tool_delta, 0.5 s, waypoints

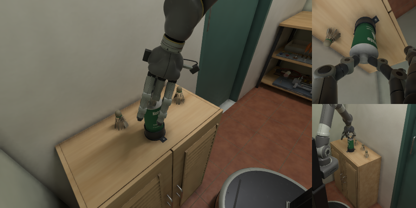R -31 329 427, -35 94 2, -3 1 -100, 17, tips 0 -22 175, 30 98 175, 0 19 177, -30 97 175. Camera 515, -4 65 76, 100 6 0

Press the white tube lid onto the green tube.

R496500489499501501533t500479501i500517489m500520501r500516491
